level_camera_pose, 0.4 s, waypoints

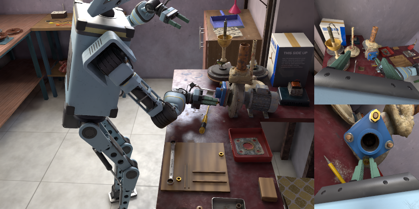R 257 938 1421, 98 15 -14, 11 -95 -29, 18. L 110 593 1706, 79 39 -48, -52 0 -85, 90. Base. Camera 1773, -3 55 83, 100 6 0
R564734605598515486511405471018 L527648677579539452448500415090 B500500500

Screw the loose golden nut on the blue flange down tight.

R564735605598515486495452413014
